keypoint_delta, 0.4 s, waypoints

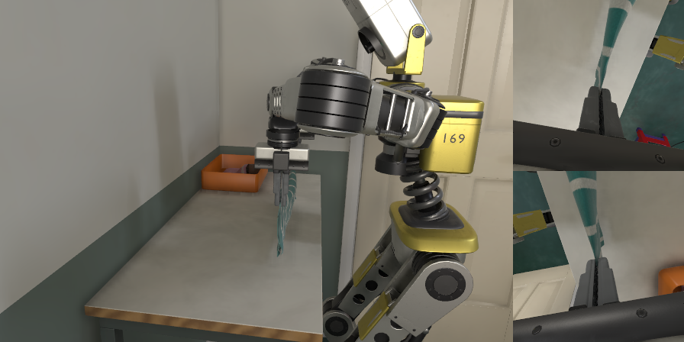R 122 274 1126, 0 100 0, -99 0 13, 2. L 57 273 770, 0 100 0, 99 0 -13, 2. Base. Camera 1227, 0 26 96, 100 -2 0

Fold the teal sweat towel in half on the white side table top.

R451531506505501500496501501 L451531507495501499504501498 B500500500
